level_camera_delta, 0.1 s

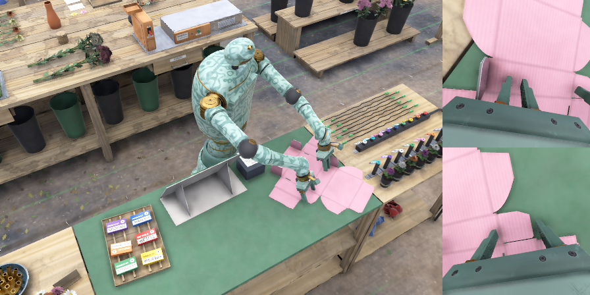R 439 1606 1163, 33 93 -17, -56 5 -82, 80. L 562 1601 1335, 22 92 -34, -62 -14 -77, 20. Base. Camera 1632, -1 73 68, 100 1 0

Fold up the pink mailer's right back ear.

R502514497500499499500 L499514497500499500500
